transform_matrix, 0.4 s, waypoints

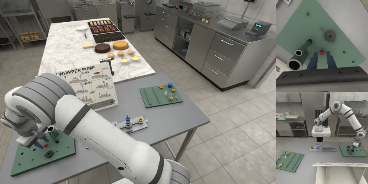R 479 455 51, 1 0 -100, -77 64 -1, 26. Base. Camera 0 119 715, 68 -27 -68, -37 -93 0
matrix: -0.643 -0.766 0.005 0.479 -0.766 0.643 -0.003 0.455 -0.001 -0.006 -1.000 0.051; gripper: 0.026
base: 0.000 0.000 0.000

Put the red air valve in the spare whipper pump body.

matrix: -0.643 -0.766 0.005 0.480 -0.766 0.643 -0.003 0.455 -0.002 -0.006 -1.000 0.035
